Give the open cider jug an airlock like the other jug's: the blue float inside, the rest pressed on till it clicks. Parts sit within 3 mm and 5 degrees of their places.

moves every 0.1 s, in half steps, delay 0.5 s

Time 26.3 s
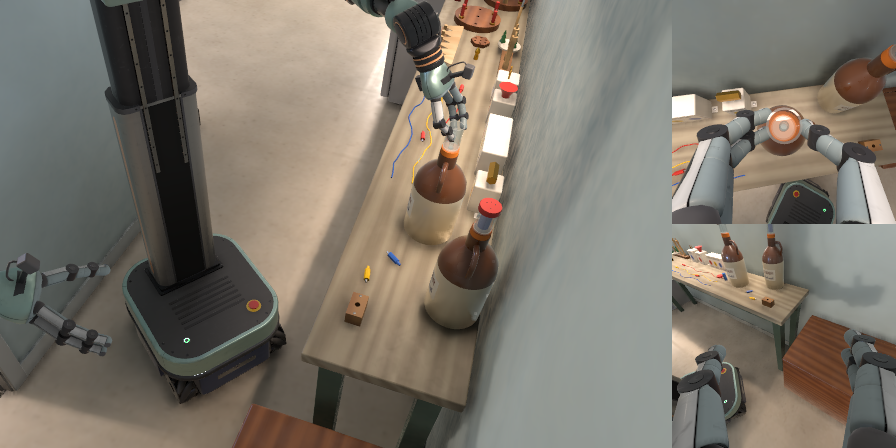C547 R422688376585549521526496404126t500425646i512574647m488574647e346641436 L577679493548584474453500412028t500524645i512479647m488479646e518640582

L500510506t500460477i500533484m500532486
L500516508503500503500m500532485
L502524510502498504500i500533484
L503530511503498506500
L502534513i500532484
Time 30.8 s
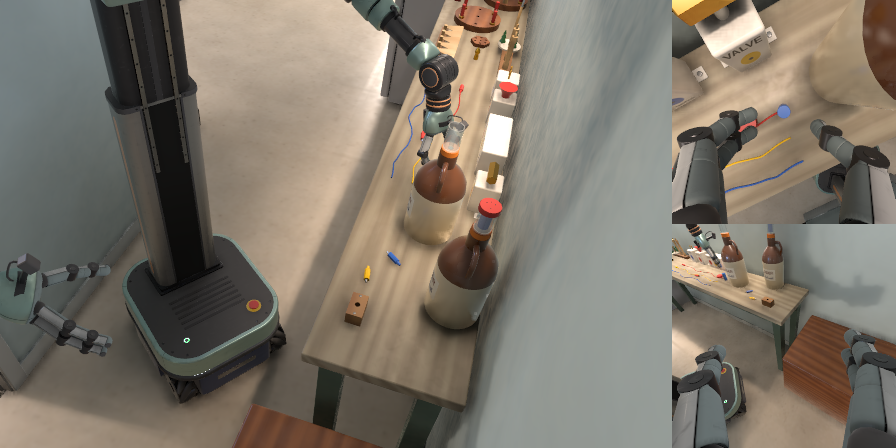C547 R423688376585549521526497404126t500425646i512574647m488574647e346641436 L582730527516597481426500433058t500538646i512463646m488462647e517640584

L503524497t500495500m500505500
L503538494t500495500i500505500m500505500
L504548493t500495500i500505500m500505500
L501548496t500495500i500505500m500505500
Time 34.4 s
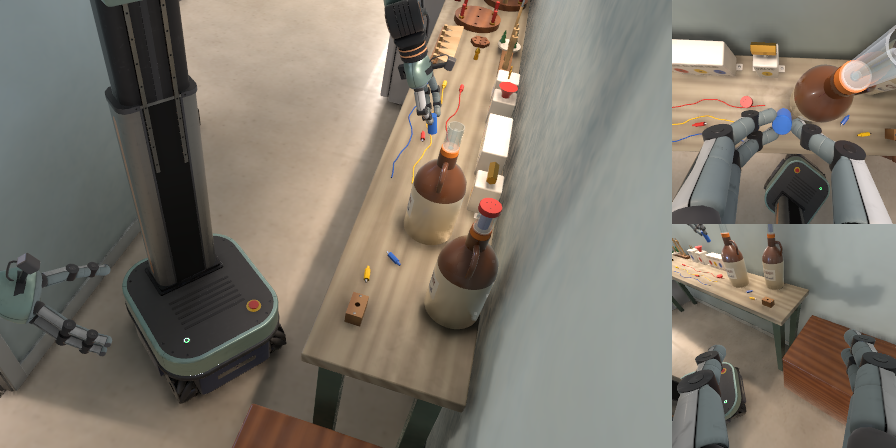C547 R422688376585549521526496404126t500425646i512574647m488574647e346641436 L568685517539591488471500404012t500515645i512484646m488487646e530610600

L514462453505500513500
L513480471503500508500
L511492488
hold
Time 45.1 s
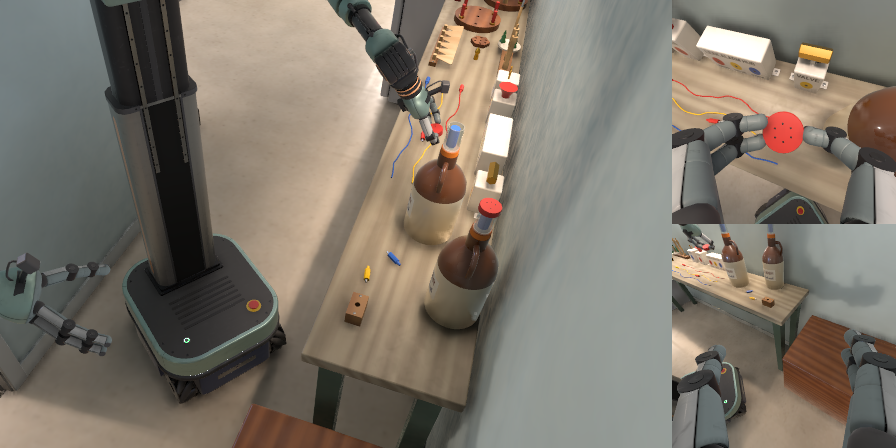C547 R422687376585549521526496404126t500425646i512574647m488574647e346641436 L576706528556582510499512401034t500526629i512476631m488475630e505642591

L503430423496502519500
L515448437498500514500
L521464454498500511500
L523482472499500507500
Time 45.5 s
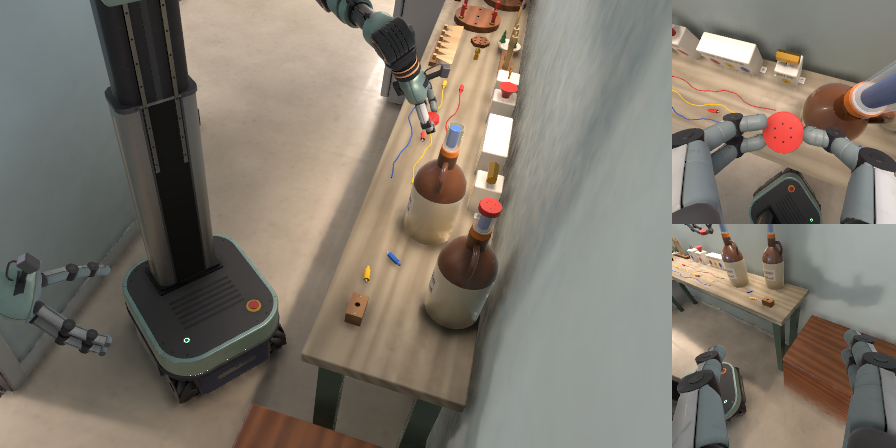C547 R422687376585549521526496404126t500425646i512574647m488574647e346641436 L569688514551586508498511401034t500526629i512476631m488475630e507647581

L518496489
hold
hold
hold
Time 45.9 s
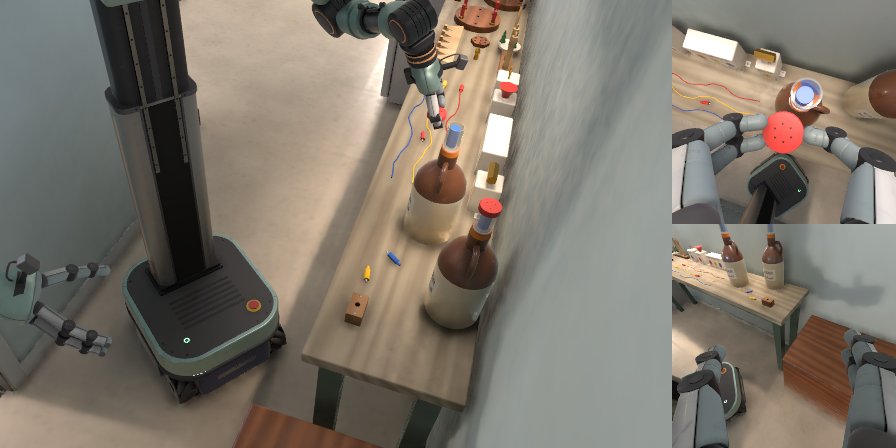C547 R422688376585549521526497404126t500425646i512574647m488574647e346641436 L568674498540592506495509400034t500526629i512476631m488475630e513651560

L500498503
hold
hold
hold
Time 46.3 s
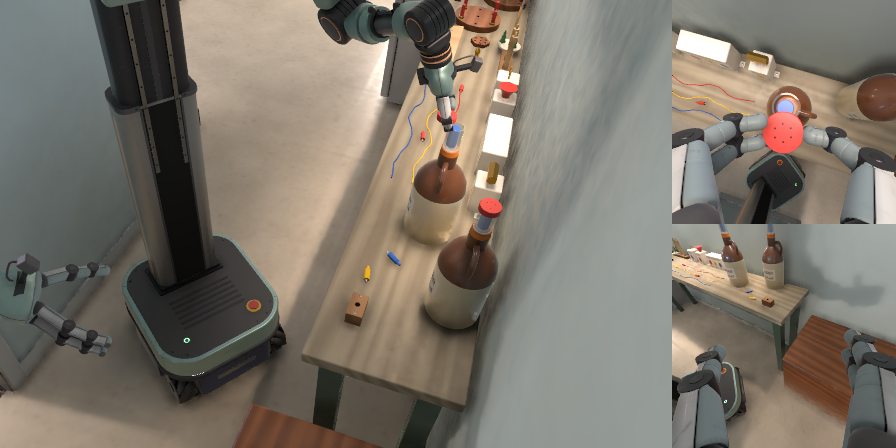C547 R422688376585549521526496404126t500425646i512574647m488574647e346641437 L572672493536593506495508400034t500526629i512476631m488475630e516650554

L510498501501500501500
L521498501
L531502499502500504500
L530506500502500504500
L520510499
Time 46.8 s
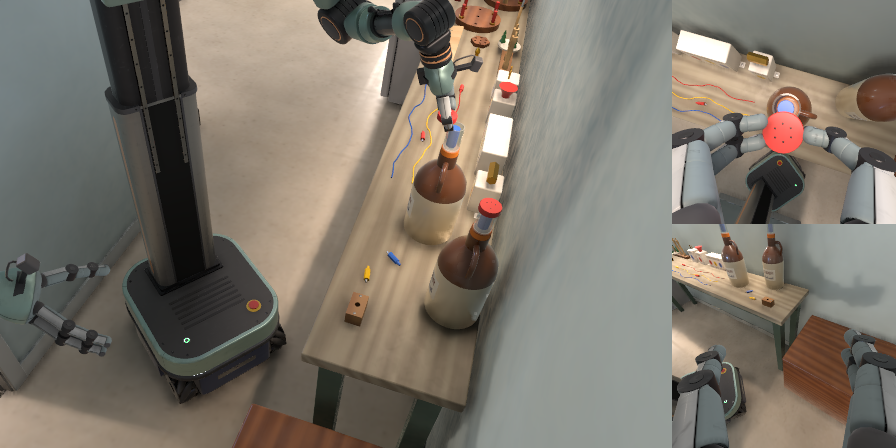C547 R422688376585549521526496404126t500425646i512574647m488574647e346641437 L572672493537593506495508400034t500526629i512476631m488475630e516650554

L507514501
L500516503
L497516503
L497514503
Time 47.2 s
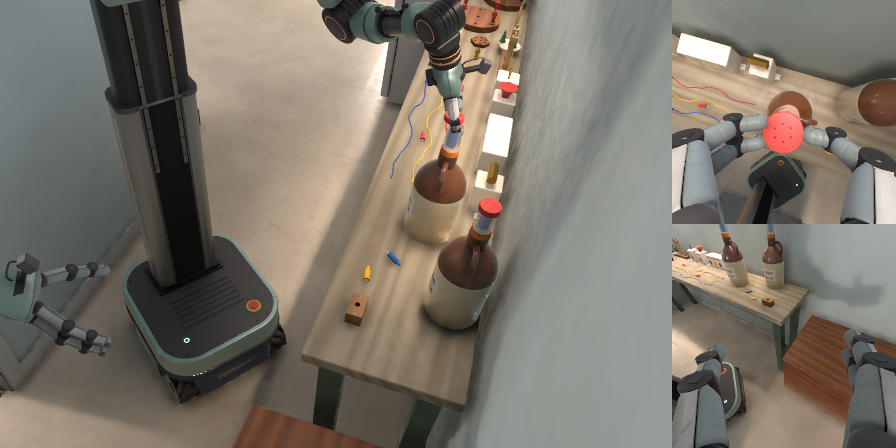C547 R422688376585549521526496404126t500425646i512574647m488574647e346641437 L577672493535594507495509401034t500526629i512476631m488475630e518648553

L499512501
hold
hold
hold
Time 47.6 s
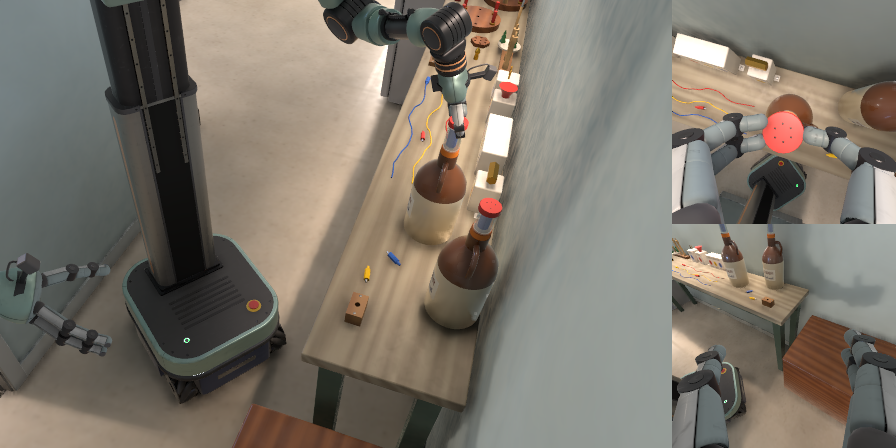C547 R422688376585549521526496404126t500425646i512574647m488574647e346641437 L579676493534594507495510401034t500526629i512476631m488475630e519648552

L500502503t500488496i500511495m500511496
L499504504t500479490i500518490m500518491
L499508504501500501500t500475487i500522488m500522489
L500514506t500475486
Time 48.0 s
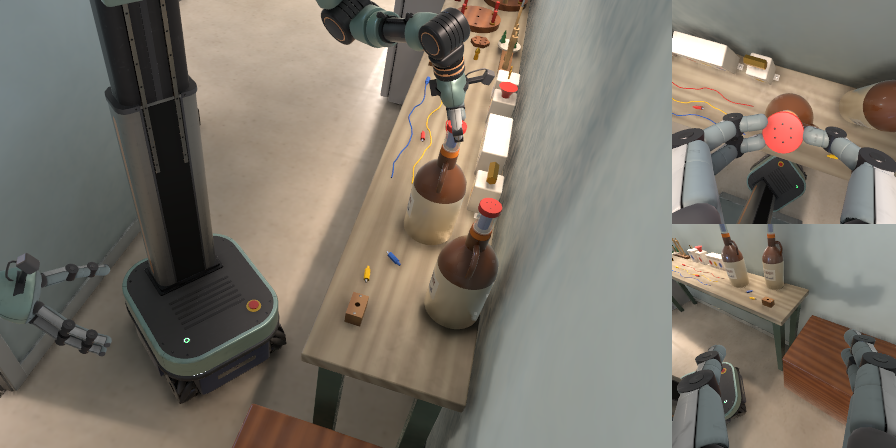C547 R422688376585549521526496404126t500425646i512574647m488574647e346641437 L578678493534594507495509401034t500526629i512476631m488475630e518649552

L499520507502500504500i500523488
L499524507
L500528508503500506500t500474485m500523489
L500530508
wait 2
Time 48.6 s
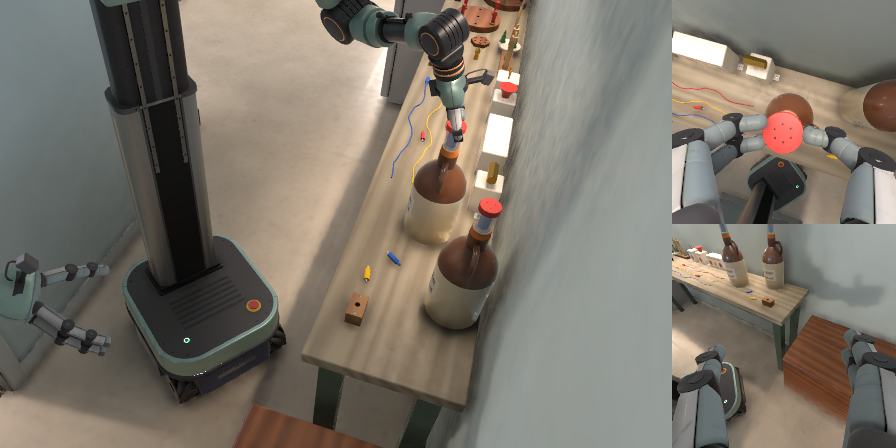C547 R422688376585548521526496404126t500425646i512574647m488574647e346641437 L578678493535594507495510401033t500526629i512476631m488475630e517649552

L500524508
L499518507501498501500
L499516507
L499516507501500501500
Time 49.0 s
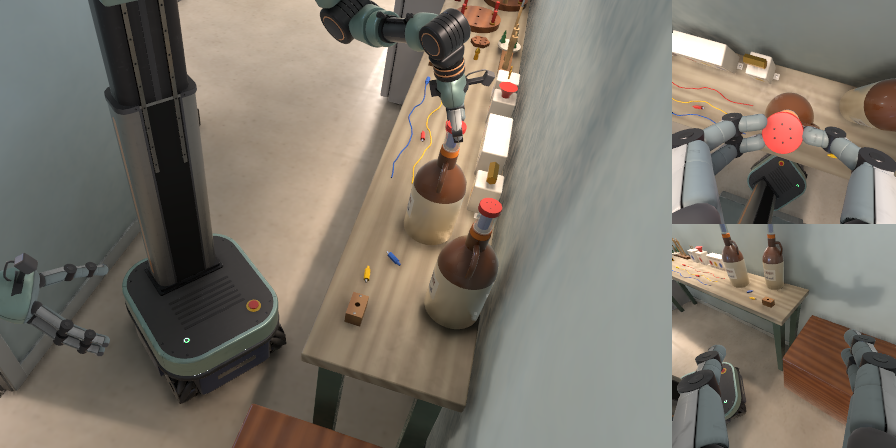C547 R422688376585548521526496404126t500425646i512574647m488574647e346641436 L578678493534594507495510401034t500526629i512476630m488474630e518648551

hold
hold
L500508506500500500500t500480490i500518492m500518492
L500498503t500493497i500507498m500507498
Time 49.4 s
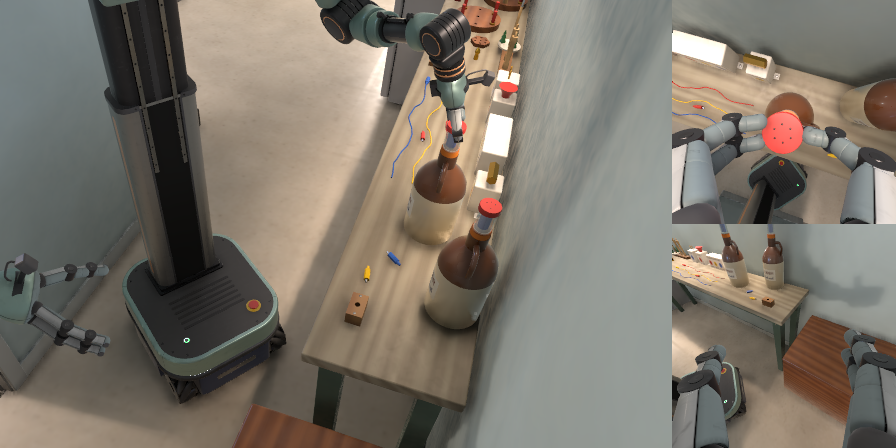C547 R422688376585548521526496404126t500425646i512574647m488574647e346641436 L578678493534594508495510401034t500526629i512476631m488474630e518649551

L500496503t500501500i500499500m500499500
L500496503t500502500i500498500m500498500
L500494503t500504500i500496500m500496500
L499492504t500505500i500495500m500496500
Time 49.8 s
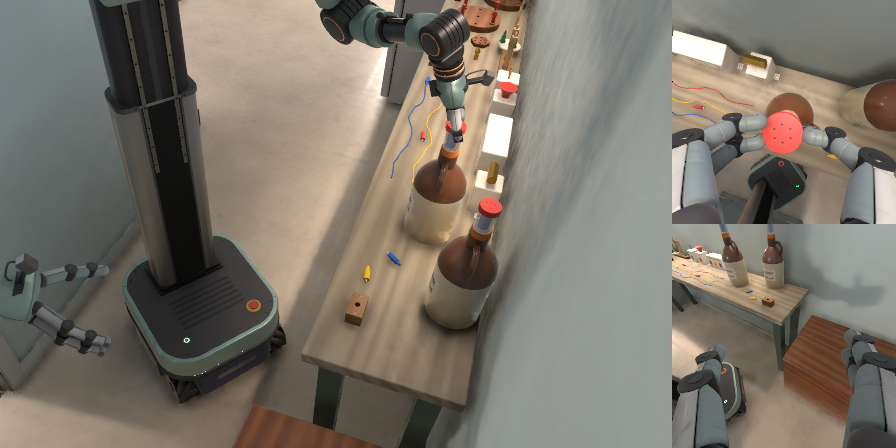C547 R422688376585548521526496404126t500425646i512574647m488574647e346641436 L578678493534594507495510401033t500526629i512476631m488474631e518649552

L497482503t500508505i500487508m500488509
L494472500500500497500t500512512i500486514m500484515
L484456496502500489500t500522515i500481513m500479514
L473446491505500480500i500486508
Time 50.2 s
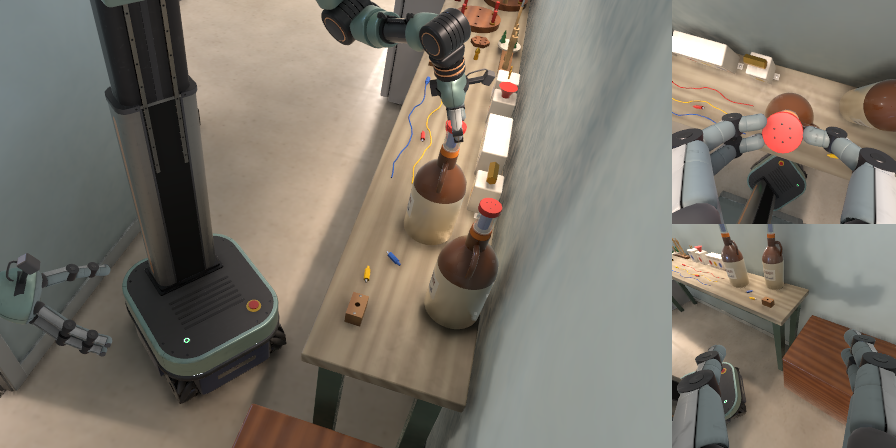C547 R422688376585549521526496404126t500425646i512574647m488574647e346641436 L578678493534594508495510401036t500527629i512475631m488473631e518649552

L460444487505500472500i500489503m500492502
L450448484507500469500
L446458485507500474500t500501500m500499500
L448468485505500483500
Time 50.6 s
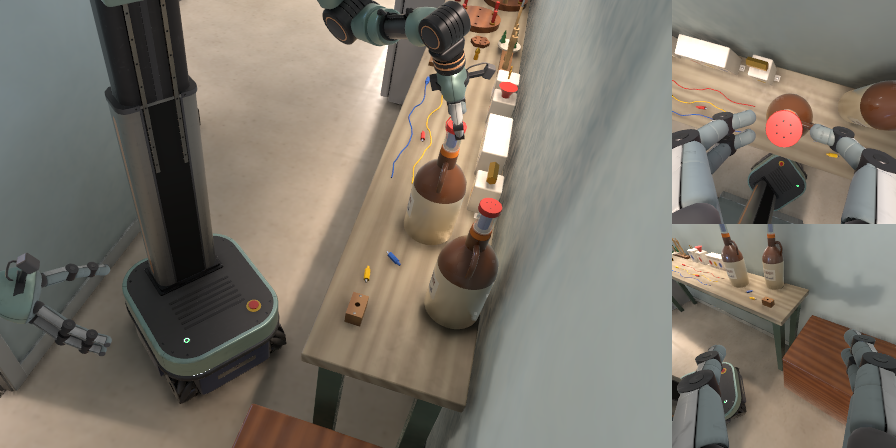C547 R422687376585549521526496404126t500425646i512574647m488574647e346641437 L577672492537592508495511401068t500542640i512458643m488455644e517649550

L463480490501498490500
L479490497501498496500
L492496500
hold
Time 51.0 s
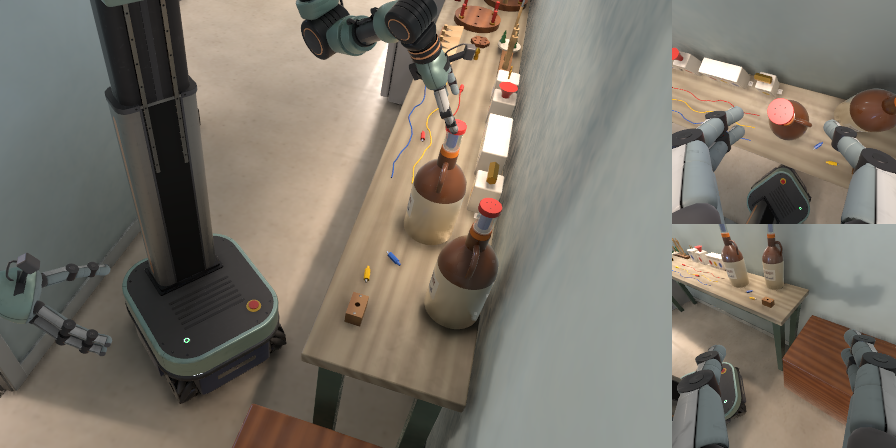C547 R422688376585549521526496404126t500425646i512574647m488574647e346641437 L568661489555583511497515401089t500554646i512447646m488447646e501656539

hold
hold
hold
hold
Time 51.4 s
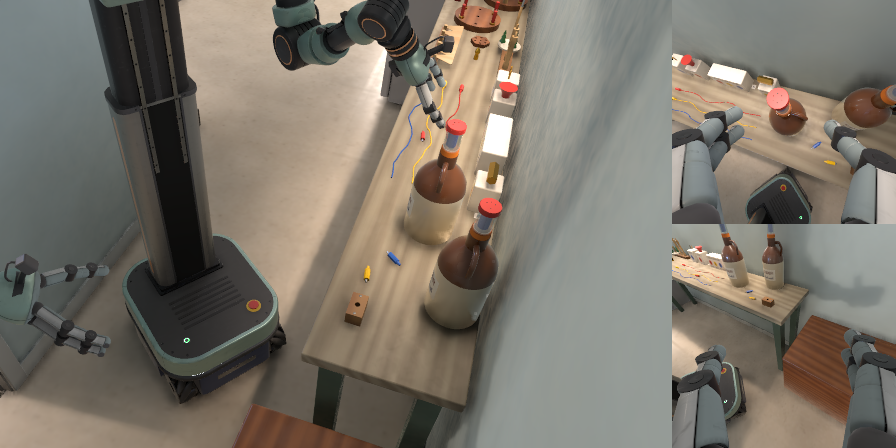C547 R422688376585548521526497404126t500425646i512574647m488574647e346641437 L562658487558580513499517401090t500554646i512447646m488447647e492658533

hold
hold
hold
hold
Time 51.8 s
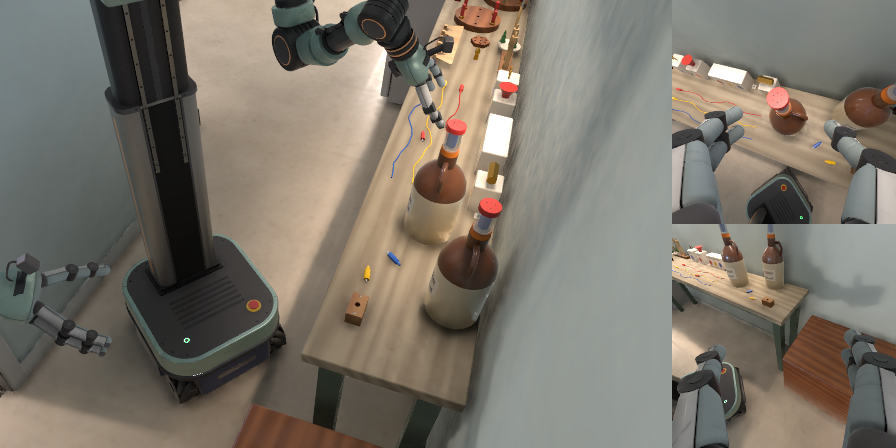C547 R422688376585549521526496404126t500425646i512574647m488574647e346641437 L562658487558580513499517401090t500554646i512447646m488447647e491658533

hold
hold
hold
hold
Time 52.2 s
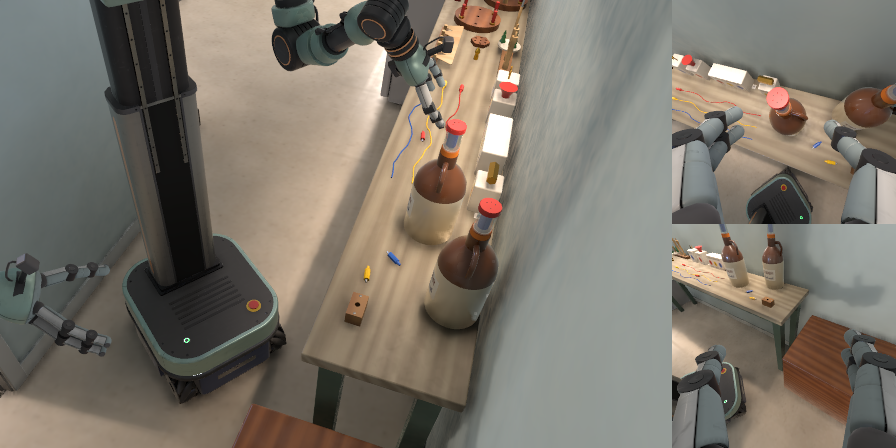C547 R422688376585549521526496404126t500425646i512574647m488574647e346641437 L562658487558580513499517401090t500554646i512447646m488447647e491658533

done
